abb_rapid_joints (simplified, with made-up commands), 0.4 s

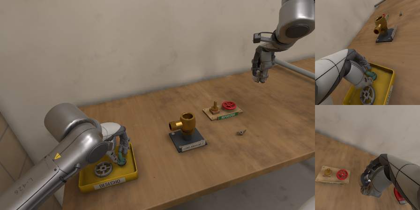R joints 127 76 -109 111 -95 75 -97, 568 -254 189, 0 0 -100, 91 -42 0, 42, tips 14 20 134, 25 78 135, 7 79 135, -11 46 60. L joints 25 77 -13 140 78 -71 23, 499 290 55, 0 0 -100, -78 63 0, 23, tips 16 -32 134, 26 -71 135, 6 -72 135, -11 -43 67. Torso joints 548. Base. Camera 57 262 510, 81 -20 -55, -29 -96 -7
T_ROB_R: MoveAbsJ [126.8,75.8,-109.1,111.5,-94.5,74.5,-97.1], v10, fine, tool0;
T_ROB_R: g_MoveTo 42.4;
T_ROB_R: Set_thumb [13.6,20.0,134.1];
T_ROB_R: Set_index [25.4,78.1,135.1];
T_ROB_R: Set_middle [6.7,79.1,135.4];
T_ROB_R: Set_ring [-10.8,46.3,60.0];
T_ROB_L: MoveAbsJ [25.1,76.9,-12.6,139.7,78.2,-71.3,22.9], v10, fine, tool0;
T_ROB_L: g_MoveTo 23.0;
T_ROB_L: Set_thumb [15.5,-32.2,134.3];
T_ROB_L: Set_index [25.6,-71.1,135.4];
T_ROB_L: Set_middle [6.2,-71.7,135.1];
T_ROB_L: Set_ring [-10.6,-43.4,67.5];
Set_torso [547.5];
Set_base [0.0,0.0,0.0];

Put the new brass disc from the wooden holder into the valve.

T_ROB_R: MoveAbsJ [126.9,75.8,-109.1,111.4,-94.4,74.6,-97.2], v10, fine, tool0;
T_ROB_R: g_MoveTo 27.1;
T_ROB_R: Set_thumb [11.6,39.1,130.1];
T_ROB_R: Set_index [23.7,68.7,133.2];
T_ROB_R: Set_middle [7.1,68.5,132.3];
T_ROB_R: Set_ring [-10.8,46.3,59.9];
T_ROB_L: MoveAbsJ [26.5,77.7,-11.8,139.6,80.2,-72.0,23.3], v30, fine, tool0;
T_ROB_L: g_MoveTo 23.2;
T_ROB_L: Set_thumb [15.1,-30.9,134.3];
T_ROB_L: Set_index [25.3,-70.6,135.3];
T_ROB_L: Set_middle [7.2,-70.1,135.0];
T_ROB_L: Set_ring [-10.6,-43.2,70.2];
Set_base [0.0,0.1,0.0];
